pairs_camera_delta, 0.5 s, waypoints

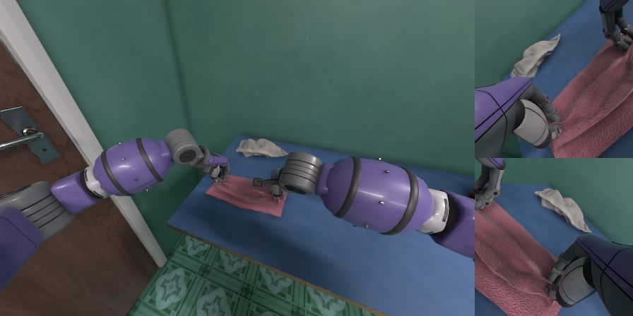R 122 124 516, 0 80 60, 11 -59 80, 4, tips 16 42 122, 20 60 125, 4 61 125, -13 57 122. L -61 83 571, 0 80 60, -59 48 -64, 0, tips 16 -44 122, 21 -60 125, 4 -59 124, -12 -56 122. Base. Head 14 36. Camera 1202, 0 -81 -58

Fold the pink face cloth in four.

R: position x=+0 y=+4 z=-2 rotation rx=-0.1 ry=+0.0 rz=+0.0 grip=+15 thumb thumb_x=-1 thumb_y=-12 thumb_z=+2 index index_x=+0 index_y=+4 index_z=+0 middle middle_x=+0 middle_y=+3 middle_z=+0 ring ring_x=+0 ring_y=+7 ring_z=+0 | L: position x=-2 y=+4 z=-1 rotation rx=-0.1 ry=+0.0 rz=+0.0 grip=+18 thumb thumb_x=-1 thumb_y=+15 thumb_z=+3 index index_x=+0 index_y=-4 index_z=+1 middle middle_x=+0 middle_y=-5 middle_z=+2 ring ring_x=+0 ring_y=-8 ring_z=+0 | base forward=+0 left=+0 turn_left=+0.0 | head pan=+0.2 tilt=-0.1
